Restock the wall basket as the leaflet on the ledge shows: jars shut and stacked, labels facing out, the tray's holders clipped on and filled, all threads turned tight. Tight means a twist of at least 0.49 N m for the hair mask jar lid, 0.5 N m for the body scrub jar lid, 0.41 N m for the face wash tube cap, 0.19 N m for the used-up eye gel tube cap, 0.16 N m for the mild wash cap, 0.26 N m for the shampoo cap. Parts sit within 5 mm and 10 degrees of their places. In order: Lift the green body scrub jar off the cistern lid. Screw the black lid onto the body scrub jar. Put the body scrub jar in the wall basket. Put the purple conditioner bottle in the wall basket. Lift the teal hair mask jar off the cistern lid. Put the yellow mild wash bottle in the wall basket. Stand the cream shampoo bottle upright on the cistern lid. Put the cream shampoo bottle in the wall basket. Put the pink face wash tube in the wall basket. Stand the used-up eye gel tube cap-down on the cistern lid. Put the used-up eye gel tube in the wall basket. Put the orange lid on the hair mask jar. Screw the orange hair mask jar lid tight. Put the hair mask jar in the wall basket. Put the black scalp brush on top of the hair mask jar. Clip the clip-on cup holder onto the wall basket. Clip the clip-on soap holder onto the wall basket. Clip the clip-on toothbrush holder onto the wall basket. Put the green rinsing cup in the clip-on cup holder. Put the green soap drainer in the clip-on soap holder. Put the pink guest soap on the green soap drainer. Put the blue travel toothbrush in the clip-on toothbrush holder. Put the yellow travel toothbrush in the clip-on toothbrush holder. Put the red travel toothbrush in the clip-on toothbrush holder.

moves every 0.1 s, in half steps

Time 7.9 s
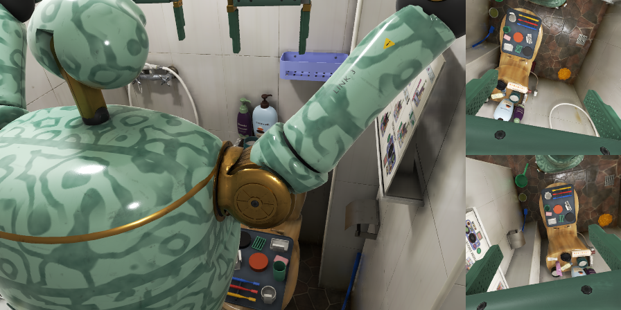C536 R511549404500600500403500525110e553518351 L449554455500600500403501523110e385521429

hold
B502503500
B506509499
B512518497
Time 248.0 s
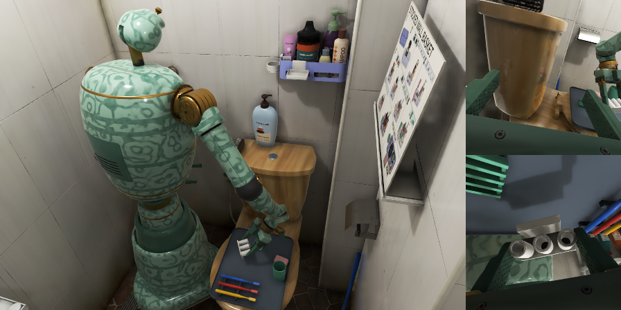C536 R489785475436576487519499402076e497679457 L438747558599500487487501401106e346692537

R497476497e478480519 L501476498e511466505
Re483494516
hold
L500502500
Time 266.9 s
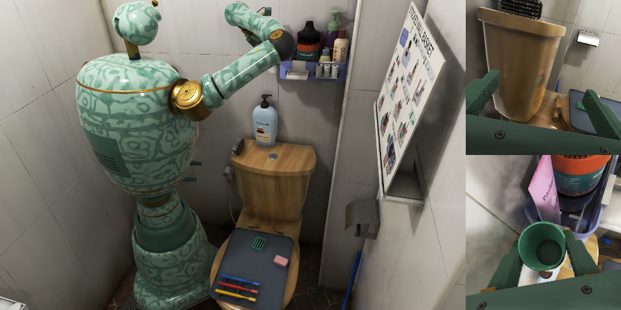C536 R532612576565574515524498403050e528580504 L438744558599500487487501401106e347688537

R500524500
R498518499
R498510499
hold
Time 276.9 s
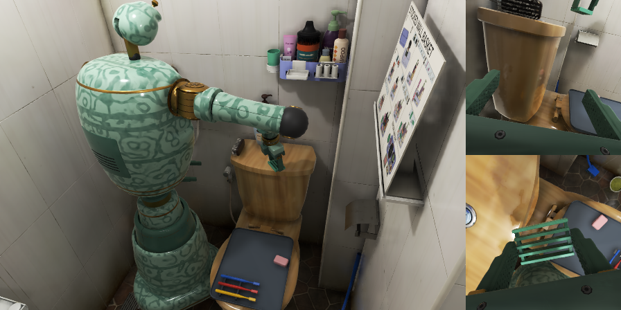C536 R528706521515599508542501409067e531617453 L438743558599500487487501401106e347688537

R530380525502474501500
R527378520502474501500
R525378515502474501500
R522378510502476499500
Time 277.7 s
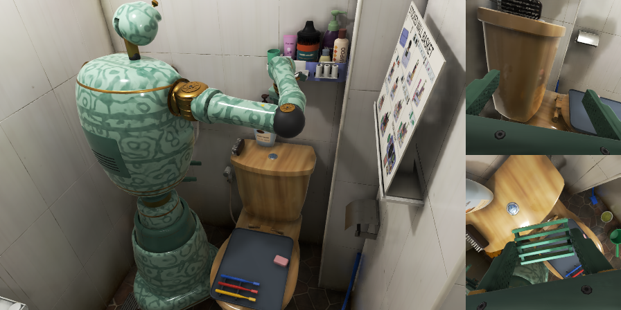C536 R537658526512598515570502429067e527611445 L438744558599500487487501401106e347688537

R515376504501472496500
R516374509501470496500
R518378518501468496500e521466543 Le500500500
R521384529501464496500e520454554
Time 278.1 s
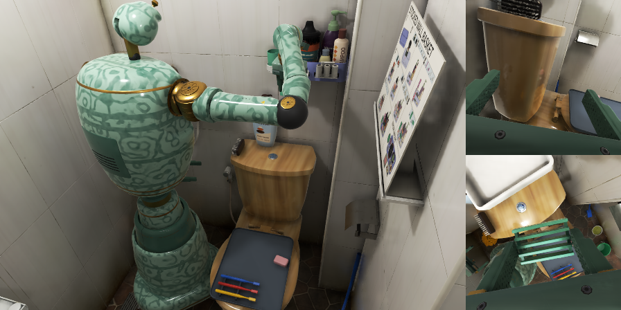C536 R542629528511597520585501448067e530606451 L438744558599500487487501401106e347688537

R527408551501462496500
R528444568501466496500
R523476563501476498500
R515496542501486498500
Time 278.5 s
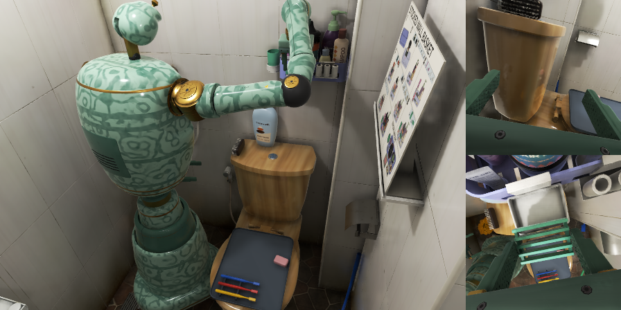C536 R547615540507597522595500469067e534598465 L438744558599500487487501401106e348688538

R507502519
hold
hold
hold
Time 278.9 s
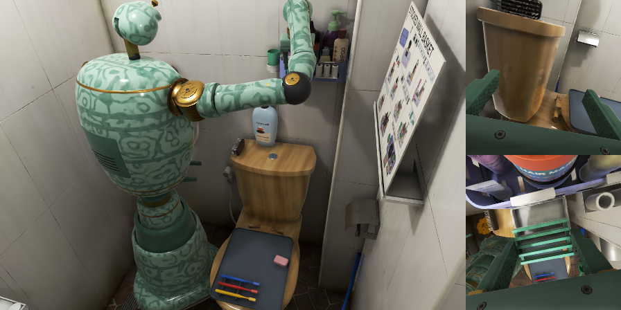C536 R548615542507597523596499472067e534598467 L438743558599500487487501401106e348688538

R504502516501500502500
R508508529
R508518529
R505526518
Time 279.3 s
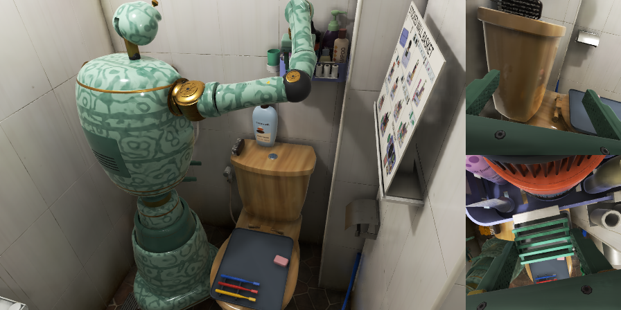C536 R549618547506597523596501472067e535598471 L438744558599500487487501401106e348688538

R502524507
R500520500
hold
hold
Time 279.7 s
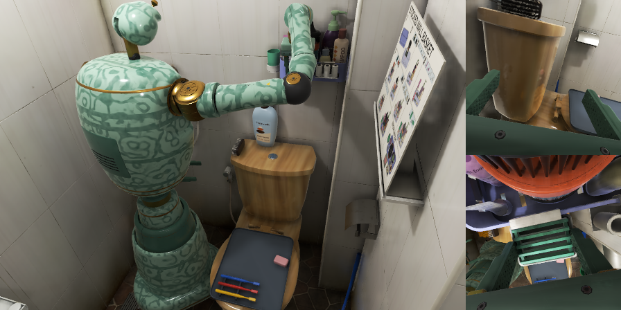C536 R550621548507597523596500472067e535600470 L438744558599500487487501401106e348687538

hold
R500500500500500500500
hold
hold
hold
R500500500
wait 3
R500500500500500500510
R500500500500500500506
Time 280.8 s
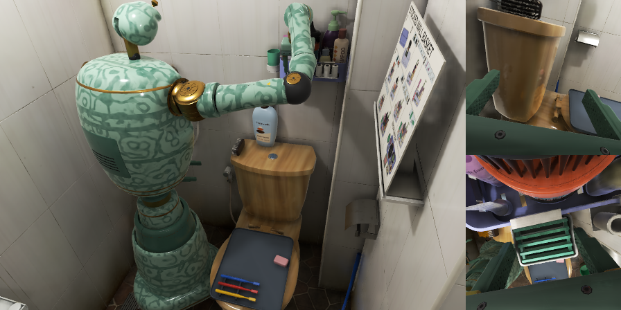C536 R550621548507597523596500472076e535600470 L438743558599500487487501401106e348688538

hold
hold
R499496498
R497484495499500502500
R496468491
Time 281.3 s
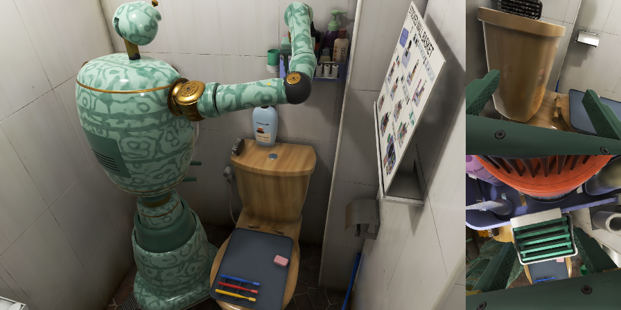C536 R550620547507597523596500472073e535599470 L438744558599500487487501401106e348688538

R494446486504502501500
R488444476507506498500
R474492459509518496500
R461550447507530496500
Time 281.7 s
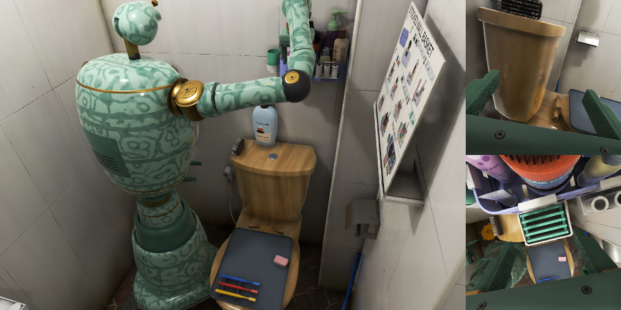C536 R547612542510596527594500465073e534598466 L438744558599500487487501401106e348687538

R462586445498534499500
R467602449489532503500
R472610454484530506500
R475612455483528508485
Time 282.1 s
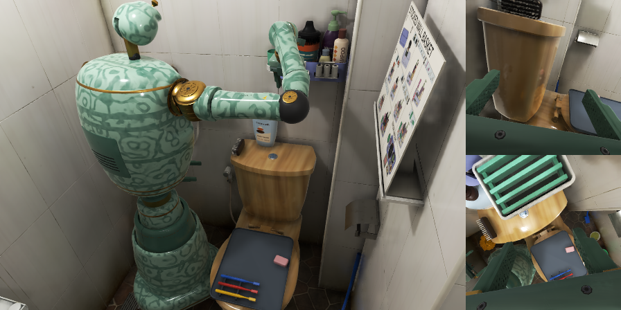C536 R540633531515597519583498444073e530606453 L438744558599500487487501401106e348688538

R480610455483528508500
R482612455483530508500
R485612458484530506500
R486614461486530506500
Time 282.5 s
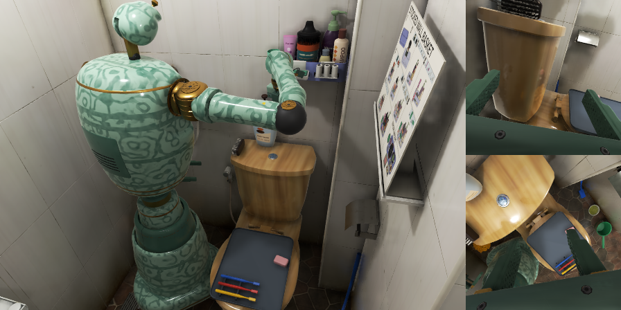C536 R536657522513599504569494428058e528610447 L438743558599500487487501401106e348688538

R486612461488530507500
R488612461490530507500
R488612461490528507500
R490612464491528508500
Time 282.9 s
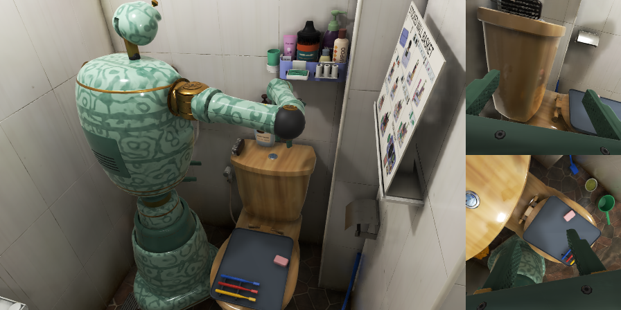C536 R533682513507600493552490415058e527613446 L438743558599500487487501401106e348688538

R489612466493528509500
R488612463496528507500
R486612463496526505500
R485610465498526506500
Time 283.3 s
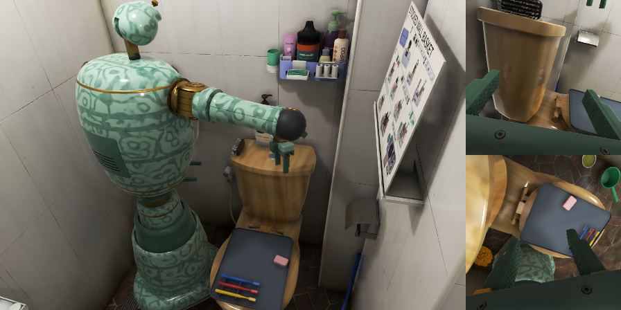C536 R530707505499599487534489407058e528616449 L438743558599500487487501401106e348688538

R485610465500524506500e513520529
R488608463501524504500e513520533
R492598464499522502500
R492584464499518502500
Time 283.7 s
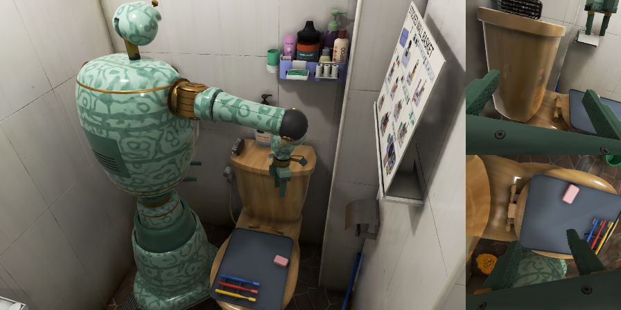C536 R527730498493599487517488402058e531621456 L438744558599500487487501401106e347688537

R493560473500512500500
R496534484501506498500
R500514494
hold
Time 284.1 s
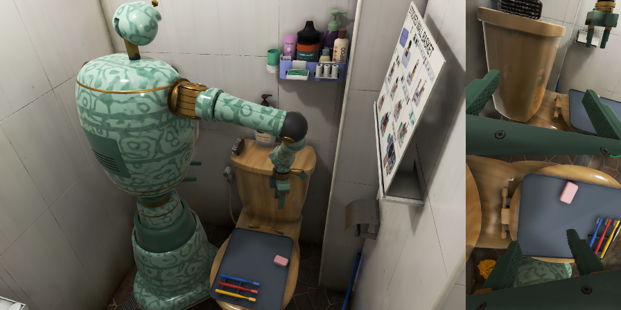C536 R526739493492599487511488401058e532625459 L438744558599500487487501401106e347688537

hold
hold
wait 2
Re495506490
Re490512483
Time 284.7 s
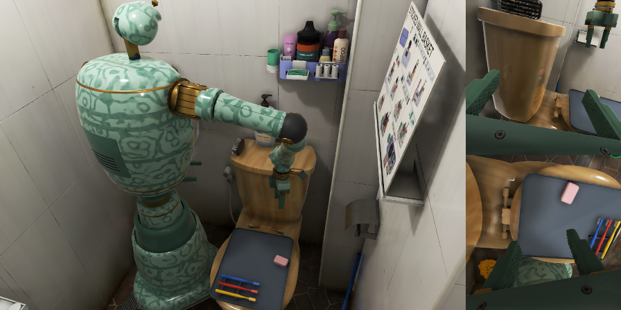C536 R526739494492599488511489401058e531625458 L438744558599500487487501401106e348688538

Re490514483
Re490512483
Re490512483
Re490510483
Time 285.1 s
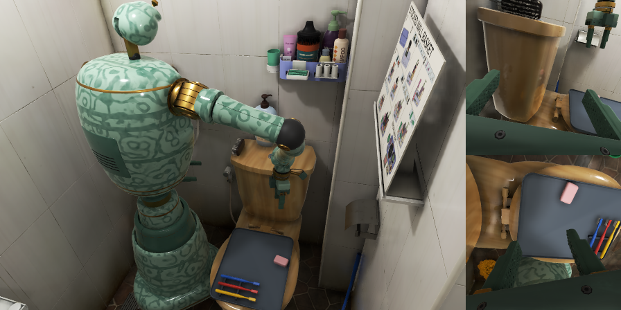C536 R526739494492599488511489401058e529628454 L438744558599500487487501401106e348687538

R500500500e490512485
R502498501e490512485
Re489514487
Re489514487
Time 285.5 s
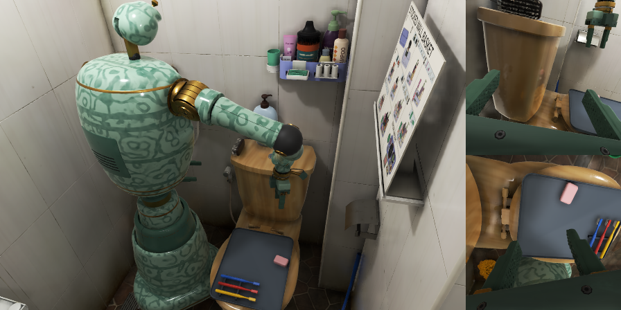C536 R526739494492599488511489401058e527631451 L438744558599500487487501401106e348688538

Re487516486
Re487518486
Re485518485
Re484522485
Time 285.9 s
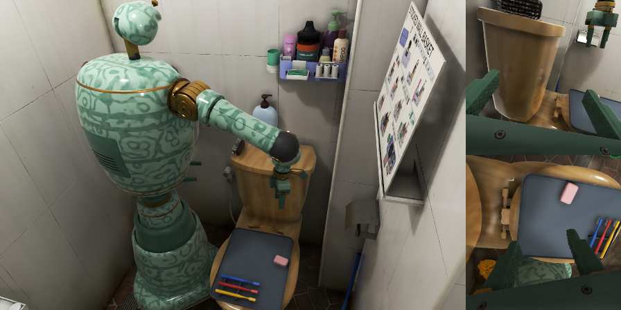C536 R526739494492599488511489401058e524634448 L438744558599500487487501401106e348688538

Re480524482
Re476530481
R499500502e471536479
Re464542479
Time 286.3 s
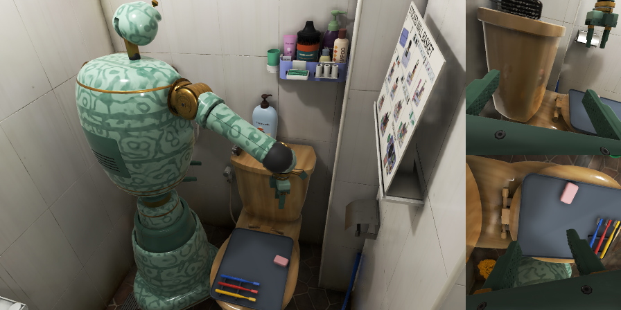C536 R526739494492599488511489401058e519640444 L438743558599500487487501401106e348688537

Re458548480
R498500499e450554479
Re442562483
Re436566490
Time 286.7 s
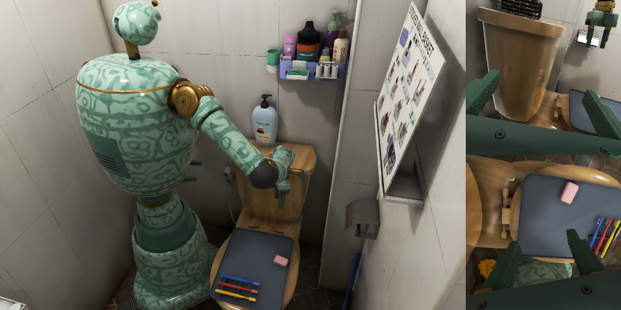C536 R526739494492599488511489401058e509652439 L438743558599500487487501401106e348688538

R500500500e434568500
R500500500e453548505
Re480520505
R500500500
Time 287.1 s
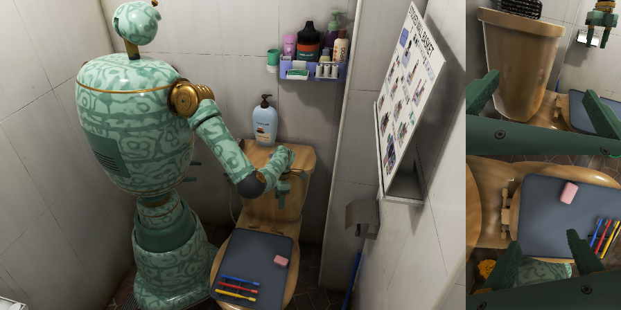C536 R527739493492599488511489401058e499661439 L438743558599500487487501401106e348687538

hold
hold
R498514493495508496500
R496534484488516490500
R494564469483528480500
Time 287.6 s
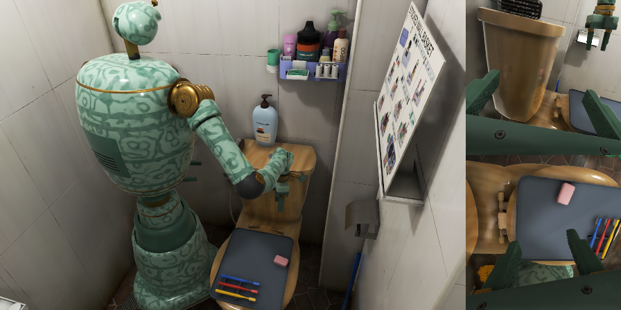C536 R526743492494599484505484401058e498663440 L438744558599500487487501401106e348687538

R492584456483536472500e451544513
R492596450490538468500
R492596448499536468500
R493598444508534473500
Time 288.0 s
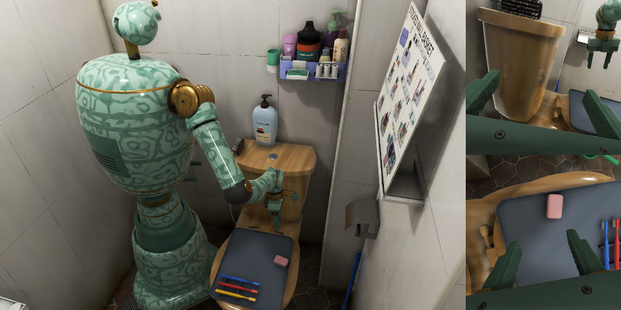C536 R525762482509597476474479406058e487671443 L438743558599500487487501401106e348688537

R496594443517530478500
R497586445521524483500
R499572454523520492500
R499552466520514497500
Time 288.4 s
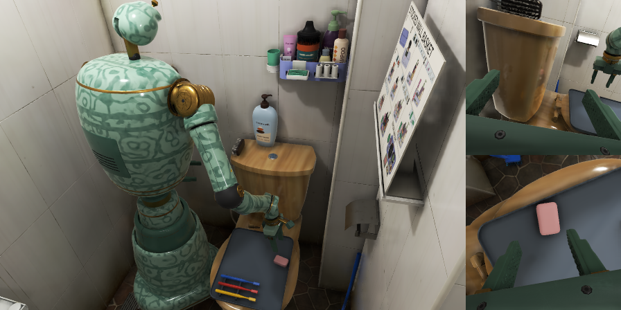C536 R524781471515598487455495411058e482674443 L438743558599500487487501401106e348688537

R502530480513510499500
R501512490
hold
hold
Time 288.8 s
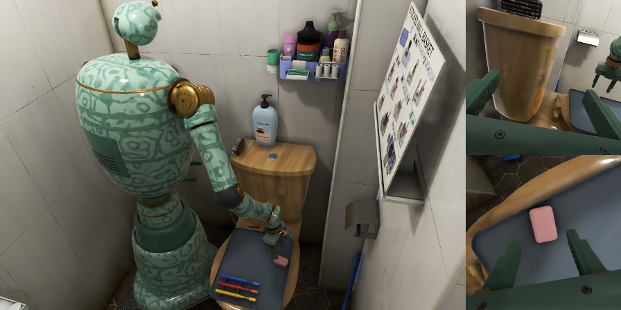C536 R524785468515598491451500413058e482674443 L438744558599500487487501401106e348688538

hold
R501514498
R503530497
R505540497
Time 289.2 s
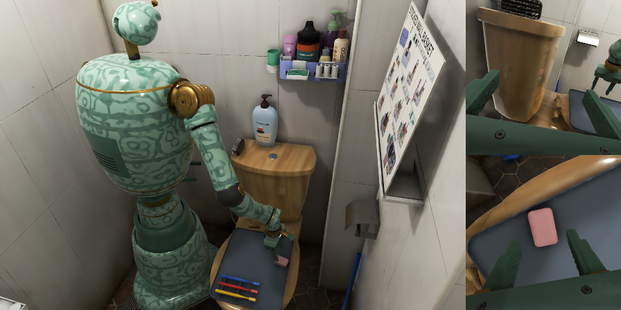C536 R524789468515598491451500413058e482676446 L438743558599500487487501401106e348688538

R506544495
R504542495500502500500
R505538497
R503532497
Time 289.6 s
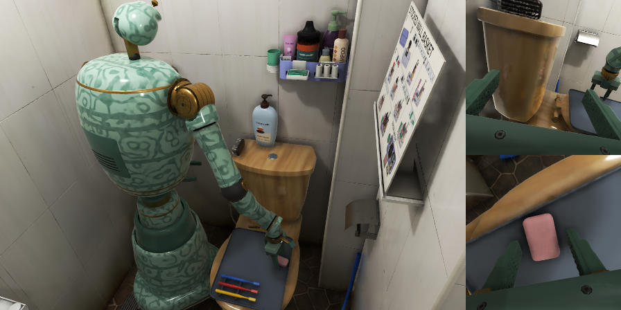C536 R525798467515599491450500413058e485680457 L438743558599500487487501401106e348688537

R505522497
R502512499
hold
hold
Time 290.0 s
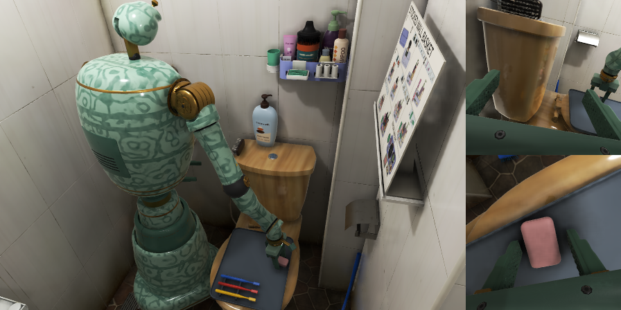C536 R525801467515599491450500413058e487682463 L438744558599500487487501401106e348688538

R502498501500500500460
R500498500500500500460
R500500500501500498460
hold
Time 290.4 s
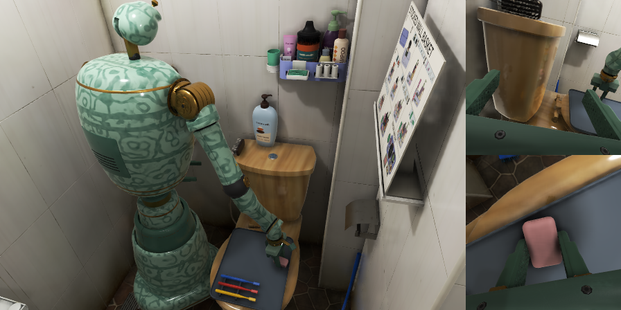C536 R526801467515598491450500413037e486682463 L438743558599500487487501401106e348688538

R500500500500500500500
hold
hold
R500486500
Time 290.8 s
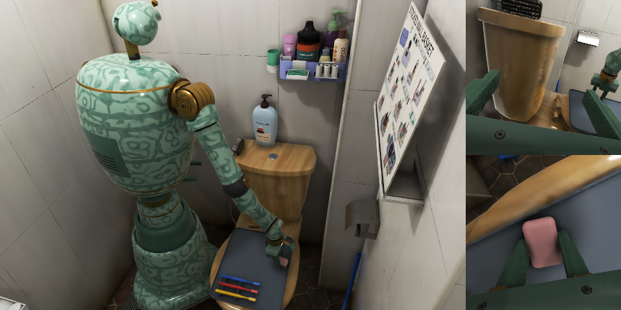C536 R526800467515599491450500413037e486682463 L438744558599500487487501401106e348688538

R497472503
R484464518499506502500
R472466540499514502500e468498468
R466486553500516500500
